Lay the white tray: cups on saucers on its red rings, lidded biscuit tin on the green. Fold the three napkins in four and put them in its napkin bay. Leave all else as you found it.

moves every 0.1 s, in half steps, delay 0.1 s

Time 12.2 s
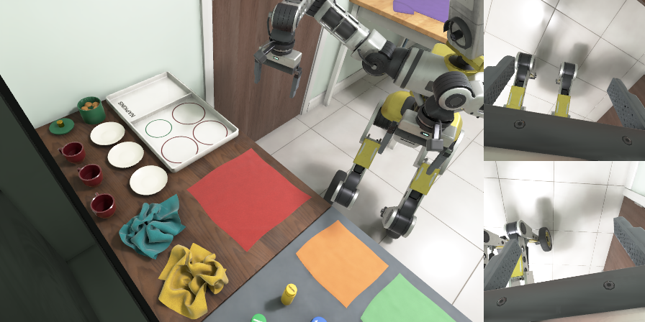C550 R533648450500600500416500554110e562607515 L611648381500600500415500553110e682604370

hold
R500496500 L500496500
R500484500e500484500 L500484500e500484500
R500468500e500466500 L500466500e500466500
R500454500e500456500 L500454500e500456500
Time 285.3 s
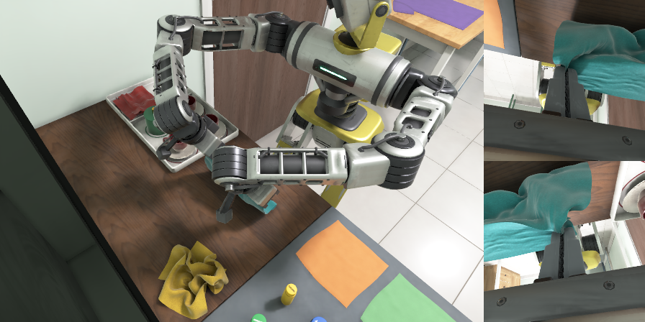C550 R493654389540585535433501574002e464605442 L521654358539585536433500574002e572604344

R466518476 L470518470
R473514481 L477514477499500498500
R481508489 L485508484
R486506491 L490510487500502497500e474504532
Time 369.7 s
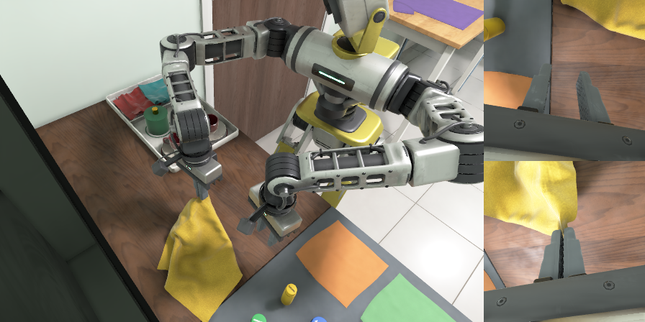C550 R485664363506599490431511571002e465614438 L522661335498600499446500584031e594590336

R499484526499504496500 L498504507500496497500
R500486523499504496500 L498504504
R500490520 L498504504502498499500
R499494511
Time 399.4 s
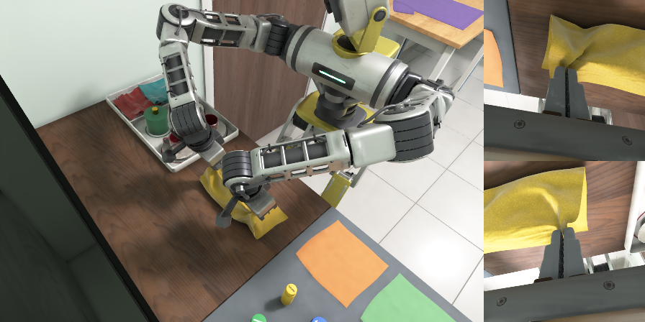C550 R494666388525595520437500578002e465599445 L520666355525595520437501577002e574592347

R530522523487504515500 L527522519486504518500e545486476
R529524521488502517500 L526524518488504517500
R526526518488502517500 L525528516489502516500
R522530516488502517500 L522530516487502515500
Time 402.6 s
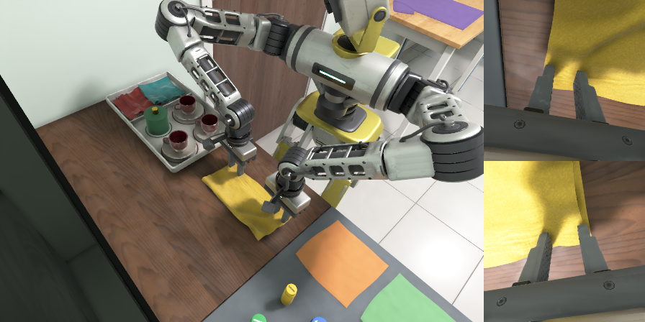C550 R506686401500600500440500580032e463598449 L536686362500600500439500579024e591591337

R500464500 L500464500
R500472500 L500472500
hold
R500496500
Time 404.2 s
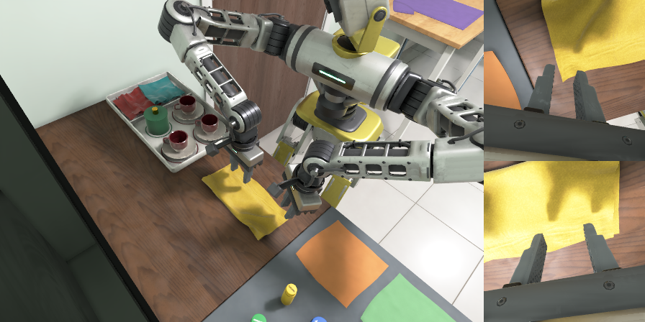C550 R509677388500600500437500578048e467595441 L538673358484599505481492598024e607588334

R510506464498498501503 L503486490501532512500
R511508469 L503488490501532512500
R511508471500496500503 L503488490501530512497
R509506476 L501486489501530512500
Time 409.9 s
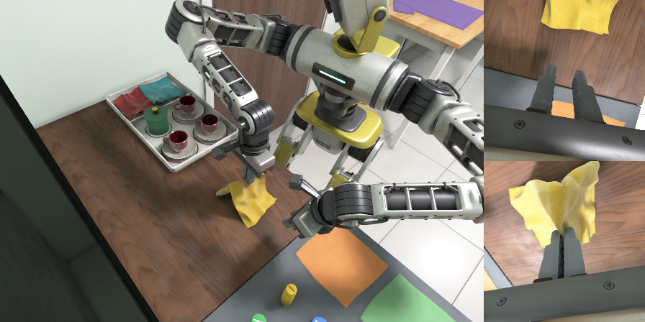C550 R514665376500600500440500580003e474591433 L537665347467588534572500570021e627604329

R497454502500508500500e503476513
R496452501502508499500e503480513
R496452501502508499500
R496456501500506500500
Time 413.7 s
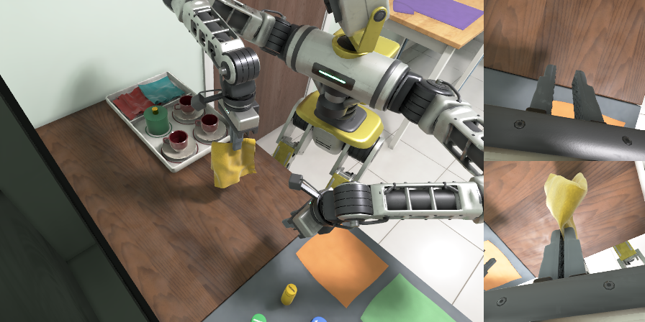C550 R503640383499600496459503591003e471581450 L537665347467588534572500570021e627604329

R455476530498516501500
R450478530497516500500
R447478533497518500500
R444480535497520502500
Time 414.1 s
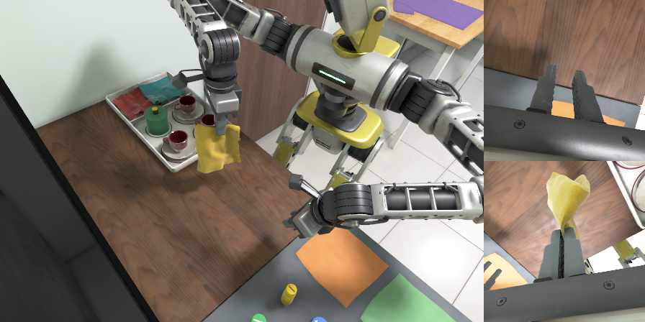C550 R493635390499600494470505595003e468580460 L537665347467588534572500570021e627604329

R441480535497520502500
R440482536496518501500e496508554
R437484536496518501500
R435484540497520500500
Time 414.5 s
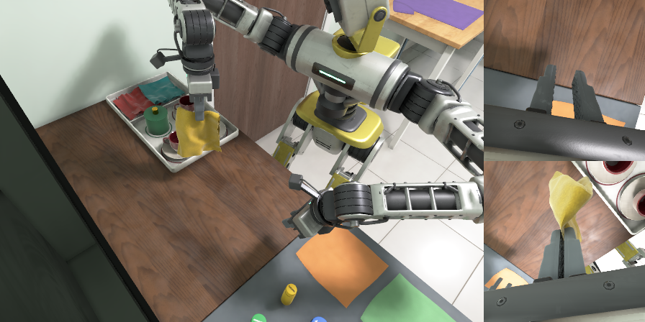C550 R480630397497600492484508598003e466582472 L537665347467588534572500570021e627604329

R433486541497522500500
R432490539497522502500
R432492539497520502500
R430494541496520501500e500516540
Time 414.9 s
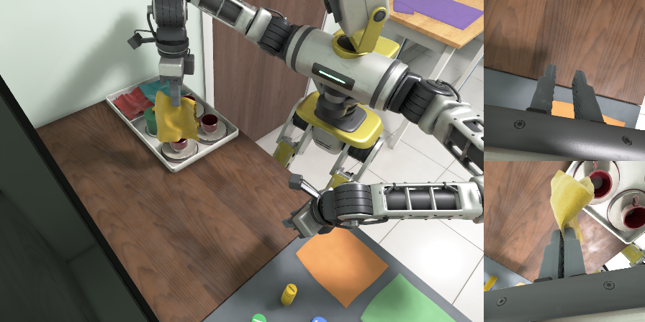C550 R465627406496599489500511599003e465587483 L537664347467588534571500570021e627604329

R430496541496522501500
R430496541496522501500
R430498541497522502500
R432502542497522502500
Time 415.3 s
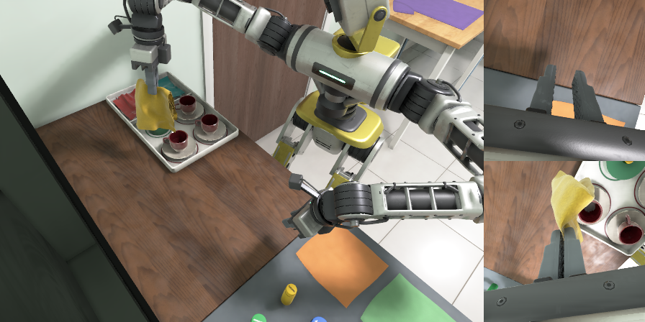C550 R450626415494599487516514598003e464591491 L537665347467588534571500570021e627604329

R432504542496520501500
R432506542496520501500
R433508541496522501500e503510518
R436510539497520502500
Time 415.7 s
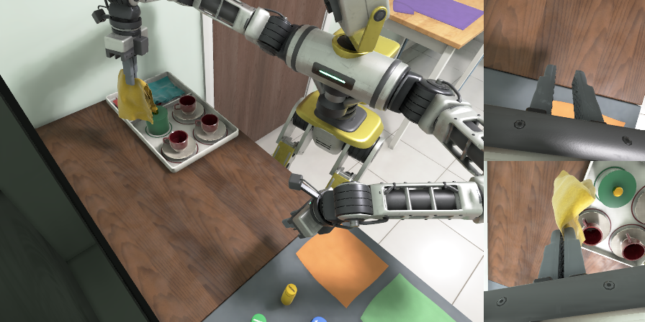C550 R435627424491598485531517594003e465596496 L537665347467588534572500570021e627604329

R436512539497520502500
R439516539496520501500
R441518538496520501500
R442520537497518502500
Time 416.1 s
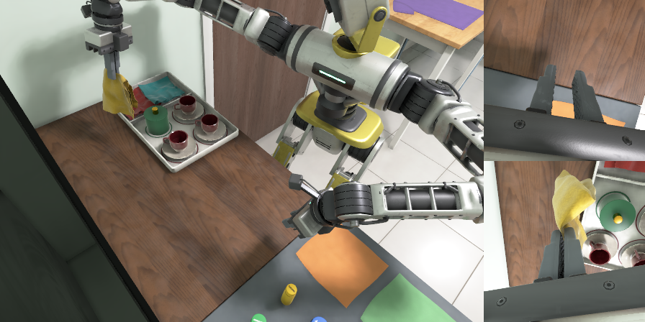C550 R421630433488598484545520587003e465599499 L537665347467588534571500570021e627604329

R447522536498518501500
R451524535497518500500
R456526534496516501500
R462530532497514502500
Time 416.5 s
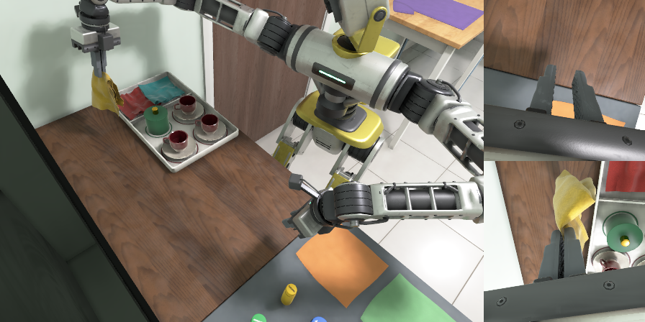C550 R409635440485597483556522579003e465601500 L537665347467588534571500570021e627604329

R466532528498514501500
R469534526498514501500e502504506
R475534524498514501500
R482532519496512501500
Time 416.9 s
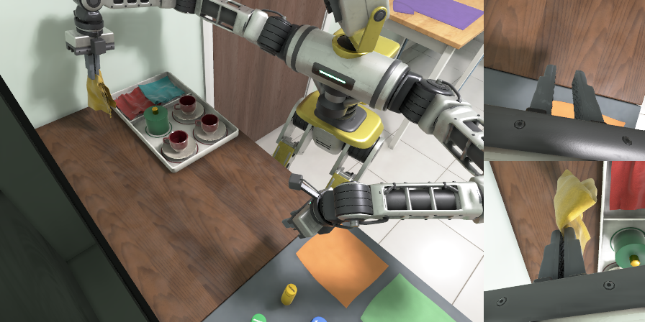C550 R401642447483597483565524573003e465603501 L537665347467588534571500570021e627604329

R488534517497510500500
R493532513498510501500
R496528511498508501500
R498516507
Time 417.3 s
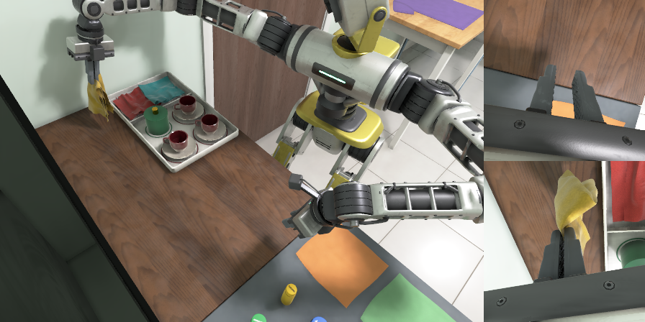C550 R398649451481597483570526566003e465606504 L537665347467588534571500570021e627604329

R501504502500502500500
hold
hold
hold
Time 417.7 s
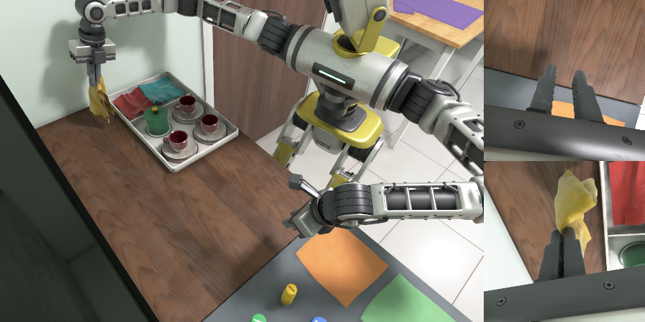C550 R398651451480596483572526565003e465607504 L537665347467588534571500570021e627604329

hold
hold
hold
hold
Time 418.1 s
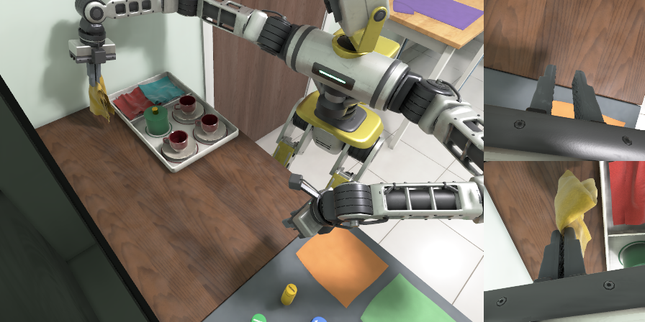C550 R398651451480596483572526565003e465607504 L537665347467588534572500570021e627604329

R501516502497500502500
R505530504493500508500
R509532508492500509500
R511526511492500509500
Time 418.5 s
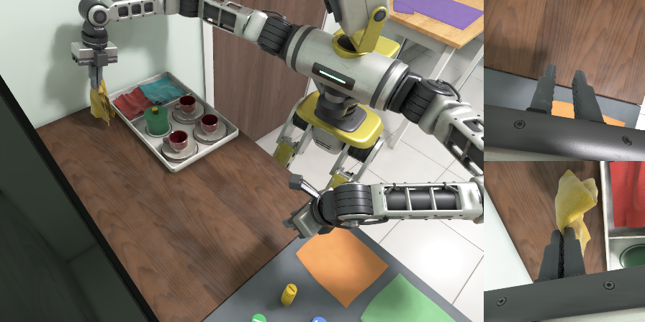C550 R398654452478596480571529564003e467610507 L537665347467588534572500570021e627604329

R517520515493500508500
R522516519493500508500
R524514522493500508500
R525514523494500505500
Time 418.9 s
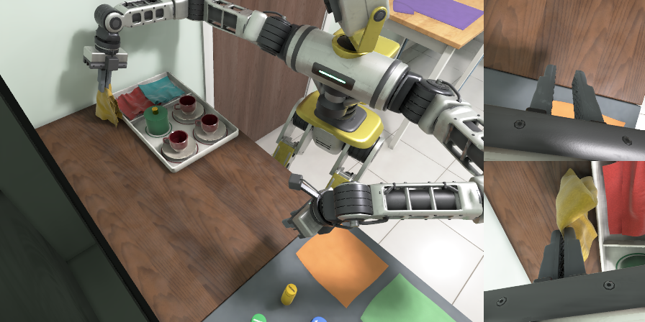C550 R402659455472593475569537562003e471617516 L537665347467588534572500570021e627604329

R525514523494500505500
R524514522495500506500
R523516520495500506500
R523516520495500504500
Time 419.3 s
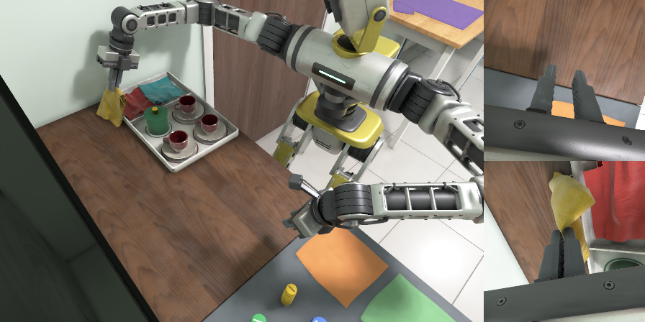C550 R407662460468590471567544560003e478625523 L537665347467588534572500570021e627604329

R523516520495500504500
R523516520496500505500
R522516519496500505500
R522518519494500505500
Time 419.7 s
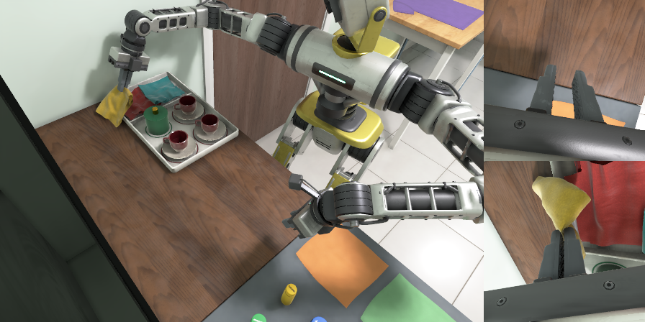C550 R412666465464588468565548559003e486631529 L537665347467588534572500570021e627604329

R522520519494500505500
R522520519496500505500
R522520519498500504500
R520520520497500502500
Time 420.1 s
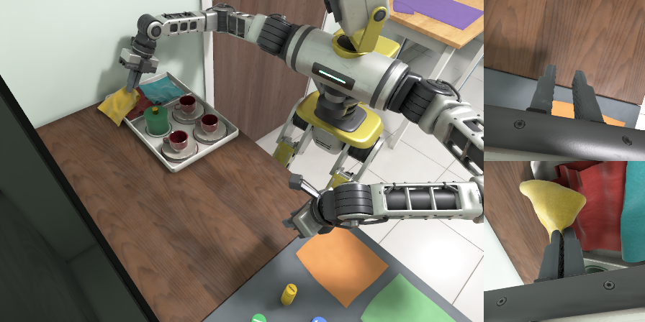C550 R417670469461585464563553557003e494636533 L537665347467588534572500570021e627604329

R519520518497500502500
R522520519497500502500
R522520519497500502500e537522509
R519518518e533520507
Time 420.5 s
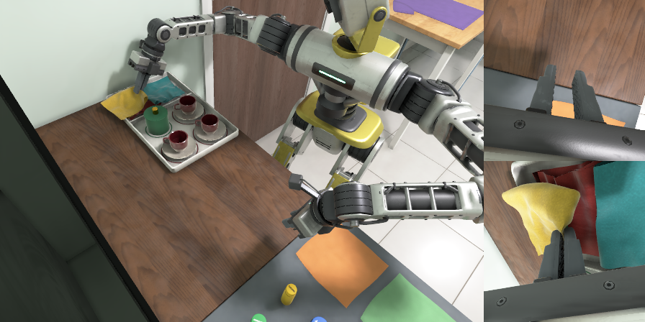C550 R422674473459583463562556555003e501640536 L537665347467588534572500570021e627604329

R512512509
R504506502501500502500
R500502500
hold
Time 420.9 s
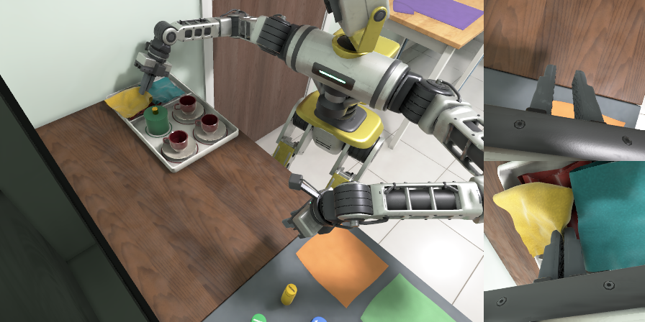C550 R424677475458582462561557555003e506642537 L537665347467588534572500570021e627604329

hold
R508504507
R517506515498500501500
R521506517
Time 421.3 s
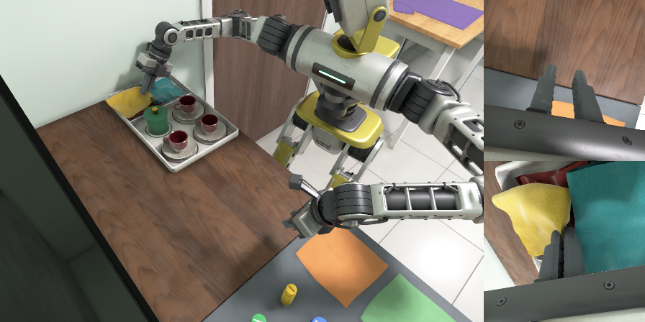C550 R425677476458582462561557555003e507643537 L537665347467588534572500570021e627604329

R521504517
R519504518
R518504517
R510502510e516508501
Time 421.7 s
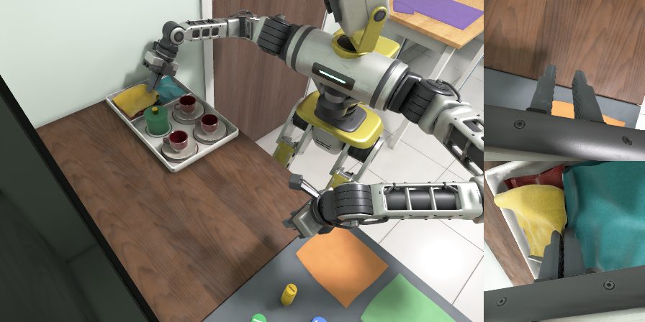C550 R430678480457582462561558555003e513644539 L537665347467588534572500570021e627604329

hold
hold
R500500500
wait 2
R498496497500500500508
R494492495500500500519
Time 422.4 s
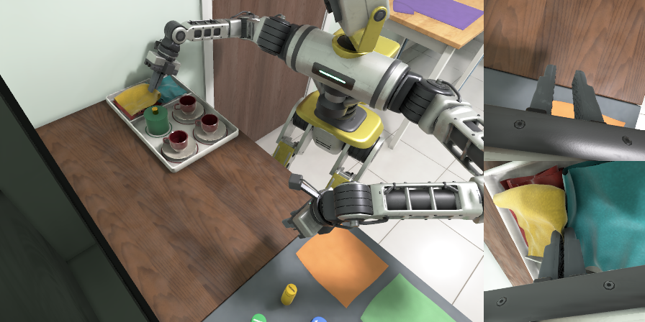C550 R430678481457582462561558555003e515645539 L537665347467588534572500570021e627604329

R492490493
R492492493
R501494502
R510496510
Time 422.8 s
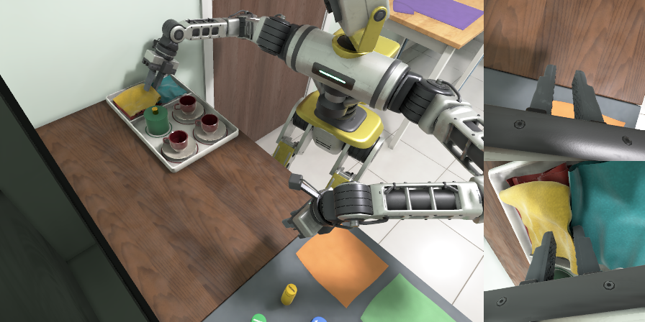C550 R429677480457582462561558555022e513644539 L537665347467588534572500570021e627604329

R515498513502500499500
R514498512502500499503
R514498512
R515498513502500496500
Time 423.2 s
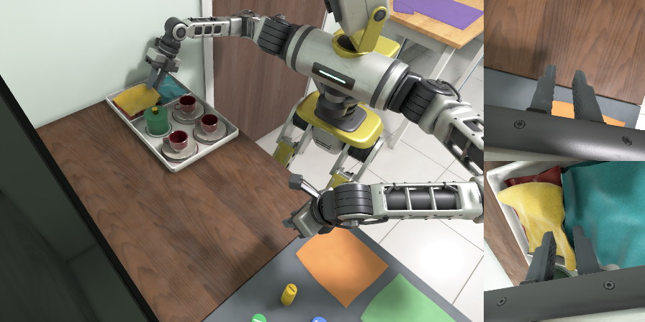C550 R432676482458582462561557555025e516644540 L537665347467588534572500570021e627604329

R512488509507500490500e488490501
R506480505515498483505e463476501
R504476505518500481500e452466499
R504476505519500478500e449464496
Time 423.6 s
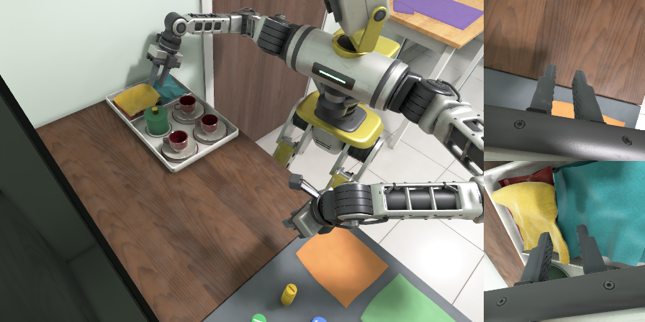C550 R434673484464587467564549558030e514641540 L537665347467588534572500570021e627604329

R505474504519500478500
R505476504518500481500
R504486502510500487500
R501496502504500495503
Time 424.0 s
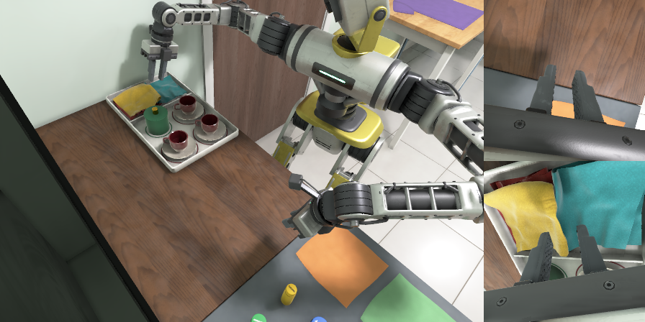C550 R435668485478595480571530564030e503633539 L537665347467588533571500570021e627604329

R500498500500500500500
hold
R500500500
hold
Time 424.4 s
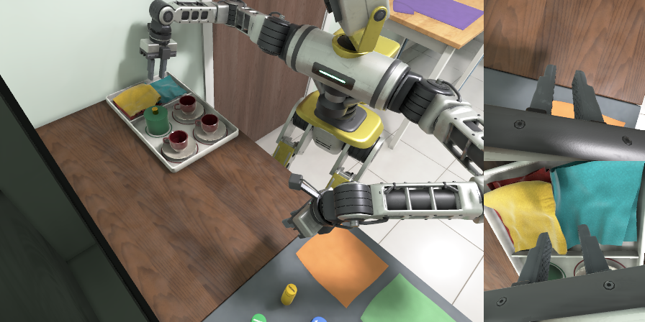C550 R435667485480596481571528564033e502632538 L537665347467588534572500570021e627604329

hold
R502486499500500500507 L503496500500500500508
R504468495500498500515 L505492504500500500517
R510456490502498499500 L506486505
R513450485502498499507e482496493 L508484504500500500509
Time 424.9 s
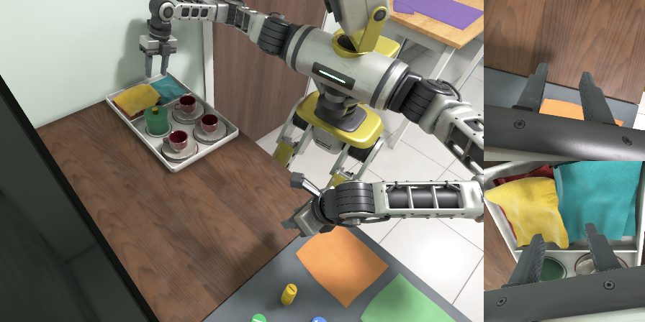C550 R436663485480596481571528565048e501632538 L538663348467588533571500570038e627604329

R521448479502498499500e480496490 L511482504e511488504
R528446471502498499508 L510482507500500500509
R535448463502498499500e481476495 L510480507
R541450458502498499508e482464496 L512480506500500500509
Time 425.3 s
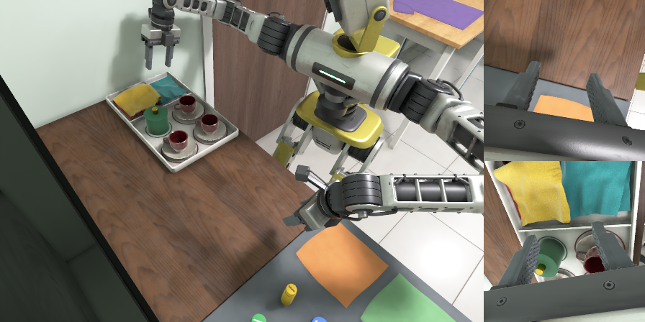C550 R441651479480596482570527566063e497630536 L540659349467588533571500570056e630602329

R548456451502496496500e479460496 L512476506
R551462445502496496508e471470489 L513476507500500500509
R555468443 L512478509
R555472443502498499508 L513476507500502500509
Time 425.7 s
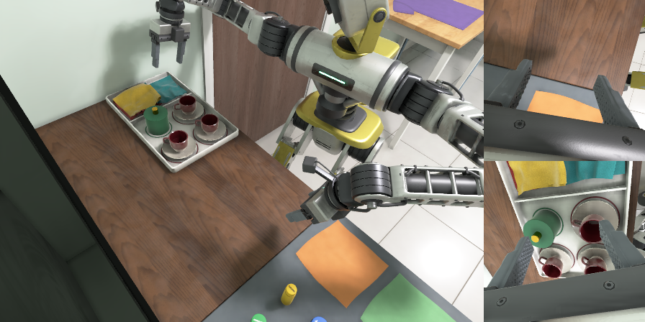C550 R452642468483597483569524568079e492623535 L543654350467588533571500570074e633601330

R555478443500496497500 L513478507
R555482443500496497508 L513478507500500500509
R553484447502496499500 L510478507e511488504
R549488450502498499507 L510480507500500500509e509484506
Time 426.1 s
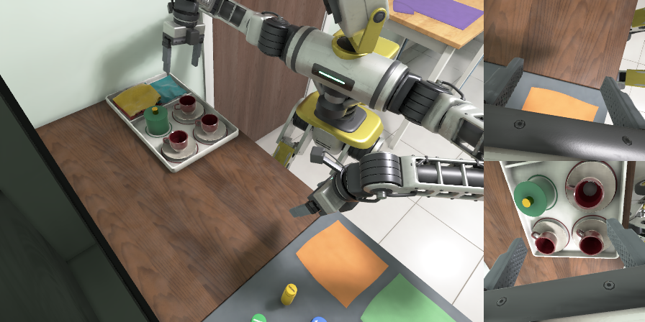C550 R464637456484597484568523570095e483619528 L546649352467588533572501570092e636600331

R543490454500498497500 L509484506e508492504
R540492460500498497508 L508486504502500499509
R534494466 L508486504
R527496472 L505488504500500500500
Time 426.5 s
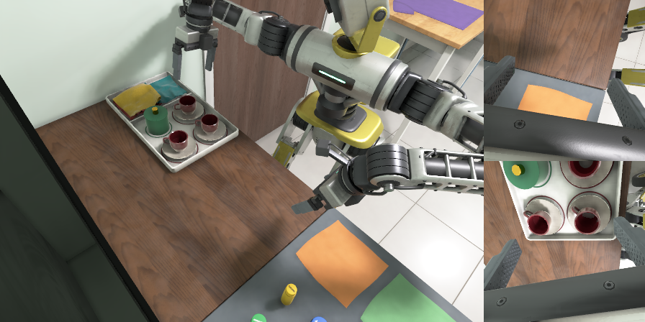C550 R474635447485598485567521571110e475615520 L548646353468588534572500570110e638598332

R513498485500498500500 L502494503
hold
hold
R500500500
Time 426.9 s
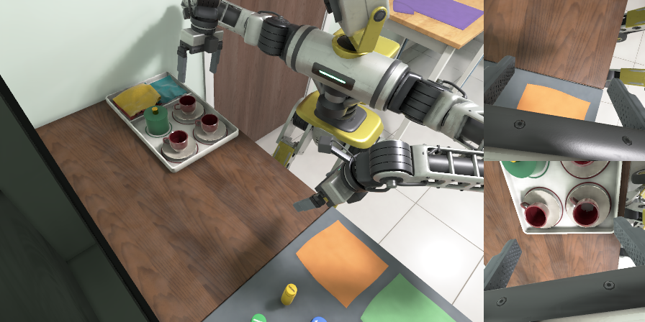C550 R477635444485598485566521572110e471614515 L548644354467588533572500570110e638597333

hold
hold
hold
hold
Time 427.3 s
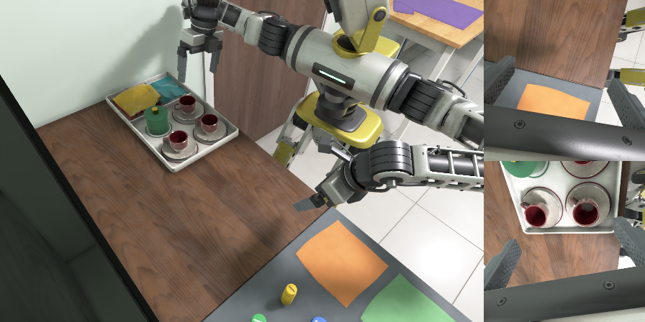C550 R477635444485598484566521572110e471614515 L548645354467588534572500570110e638597333

hold
hold
hold
hold
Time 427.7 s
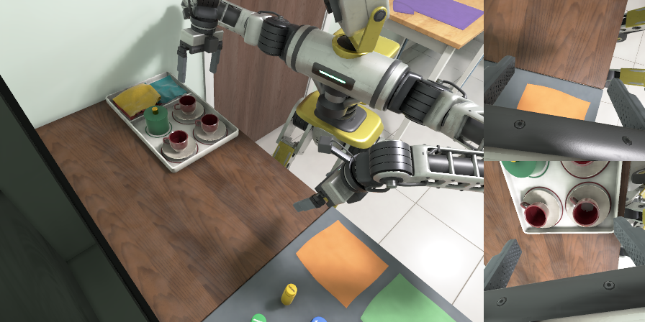C550 R477635444485598484566521572110e471614515 L548645354467588534572500570110e638597333

done
